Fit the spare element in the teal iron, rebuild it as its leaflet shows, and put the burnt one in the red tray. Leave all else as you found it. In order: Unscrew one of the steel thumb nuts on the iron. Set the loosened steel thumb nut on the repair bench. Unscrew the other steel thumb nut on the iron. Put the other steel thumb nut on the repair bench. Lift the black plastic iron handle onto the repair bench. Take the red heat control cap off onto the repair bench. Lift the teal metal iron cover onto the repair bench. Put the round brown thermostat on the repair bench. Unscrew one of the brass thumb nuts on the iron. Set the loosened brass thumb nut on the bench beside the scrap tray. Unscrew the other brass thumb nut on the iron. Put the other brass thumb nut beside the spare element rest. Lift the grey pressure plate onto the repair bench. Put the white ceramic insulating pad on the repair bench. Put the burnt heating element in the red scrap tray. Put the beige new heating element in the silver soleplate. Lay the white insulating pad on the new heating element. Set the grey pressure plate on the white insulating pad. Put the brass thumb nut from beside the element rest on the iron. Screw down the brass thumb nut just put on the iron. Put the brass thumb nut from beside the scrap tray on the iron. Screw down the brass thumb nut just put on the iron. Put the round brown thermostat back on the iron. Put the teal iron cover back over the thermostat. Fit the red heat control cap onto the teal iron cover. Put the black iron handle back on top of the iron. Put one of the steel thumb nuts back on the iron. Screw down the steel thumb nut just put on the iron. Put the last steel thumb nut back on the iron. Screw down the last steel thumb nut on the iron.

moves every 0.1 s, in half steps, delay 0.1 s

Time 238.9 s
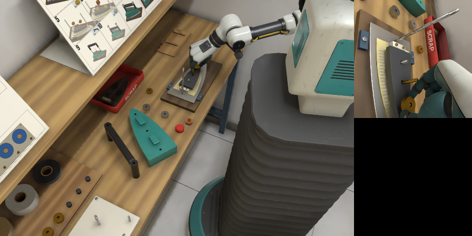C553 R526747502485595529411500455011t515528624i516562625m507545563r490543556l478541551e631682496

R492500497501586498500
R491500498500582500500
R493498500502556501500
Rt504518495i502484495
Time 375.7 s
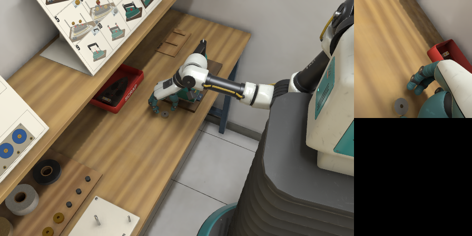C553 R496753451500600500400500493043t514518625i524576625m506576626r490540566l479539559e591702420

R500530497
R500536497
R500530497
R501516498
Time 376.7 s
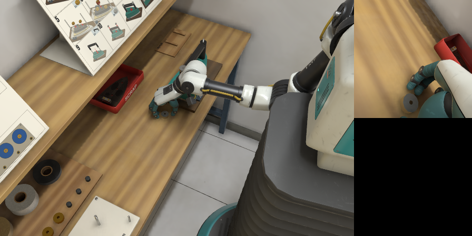C553 R496760451500600500400500493043t514518625i524575625m506575626r490540566l479539559e590702420

Rt501503499i500499499m500498499
Rt501508498i499496499m500496498r500500499l500500499
Rt501514496i499494498m500494497r500500497l500500497
Rt501518495i499490498m500491497l501500497
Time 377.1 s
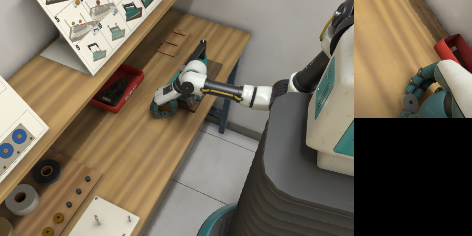C553 R496760451500600500400500493025t516528624i524567625m506567625r490540565l479539559e590702420

Rm500492498r500500497
Rr500500497l501501498
R500494497l501500498
R500486497r500500497l500500498
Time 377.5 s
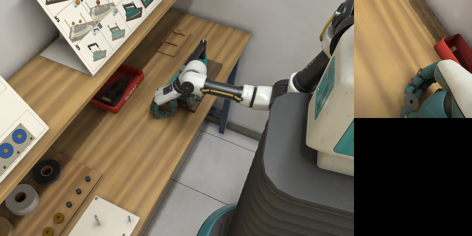C553 R496760451500600500400500493022t516530623i524566625m506567625r490540562l479540556e590702420

R500474497t501514496r500501497l500500498
R501466498
R500466500m500492497r500501498l500501498
R501480498
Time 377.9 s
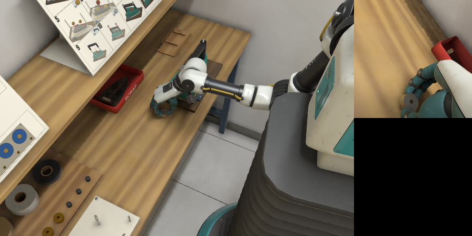C553 R496756451500600500400500493022t516530624i524566625m506566625r490541559l479540553e591702420

Rr500501498l500501498
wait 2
Rr499501499l500501499
hold
R500496497
hold
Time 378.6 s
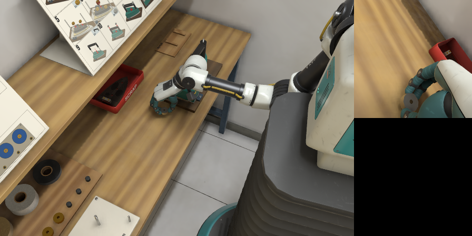C553 R495754451500600500400500493022t516530624i524566625m506566625r489542556l478542551e591702420

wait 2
R495478516501496498500
R488456539501492498500
R483436565501488498500
R486432577500486497500
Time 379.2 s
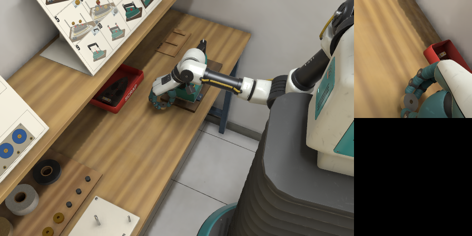C553 R494748458501600501401501488022t516530624i524566625m506566625r489542556l478542551e588700427

R495428589500486497500
R508430592498486499500
R525432592499486502500
R541436589499486502500
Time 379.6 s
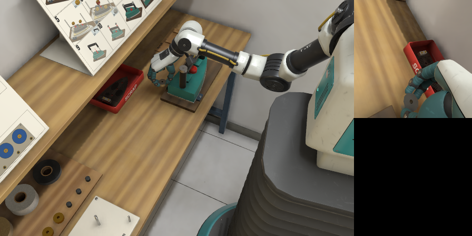C553 R495735477502600500402502479022t516530624i524566625m506566625r489542556l478542551e586692445

R554440584499488502500
R565444580499490502500
R573450576500492503500
R577450574502494501500
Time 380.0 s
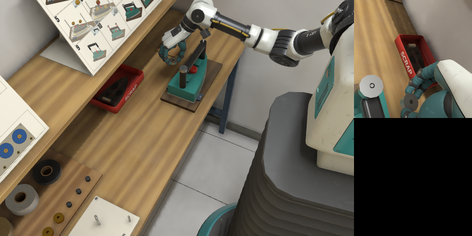C553 R505725491500600500404500472022t516530624i524566625m506566625r489542556l478542551e594685459

R581454572500494500500
R583458569500492500500
R583468566500492500500
R578476562500494500500
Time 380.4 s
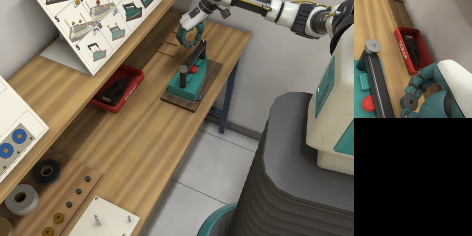C553 R521717506500600501406500467022t516530624i524566625m506566625r489542556l478542551e610671474

R560490546498496499500
R538502526498496499500
R517506511
hold
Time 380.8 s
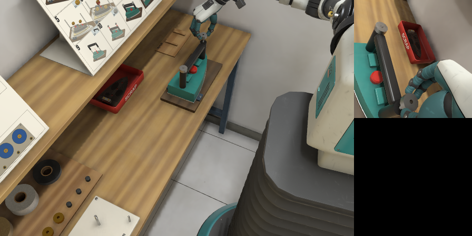C553 R532717515500600500407500464022t516530624i524566625m506566625r489542556l478542551e619658481

R501496498
hold
hold
R500502497
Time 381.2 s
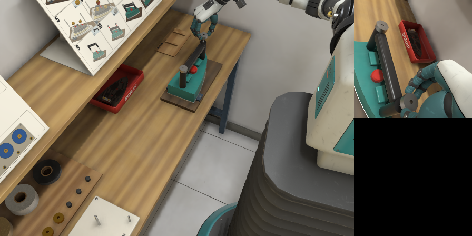C553 R532717515500600500407500464022t516530624i524566625m506566625r489542556l478542551e619658481

R500506497
R500510497
R501510496
R501512496
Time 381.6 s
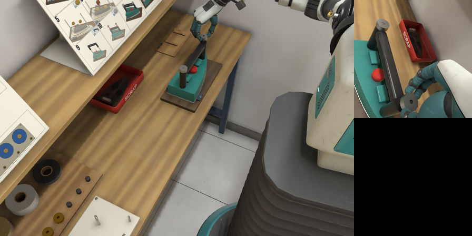C553 R532719515500600500407500464022t516530624i524566625m506566625r489542556l478542551e619660480

R500512497
R500506497
hold
hold
